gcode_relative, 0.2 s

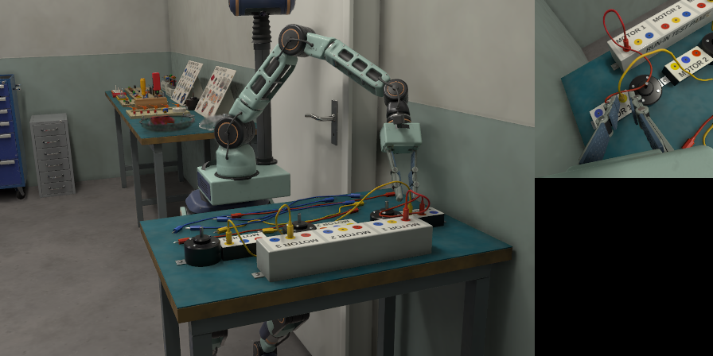R 612 284 910, 56 -20 -80, -30 -95 3, 22. Base. Camera 1827 -480 1333, -92 30 -26, 32 95 -2

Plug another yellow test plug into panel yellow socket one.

G91 G1 X-8.3 Y-11.5 Z24.4 A-2.7 B4.7 C4.1 S22.2
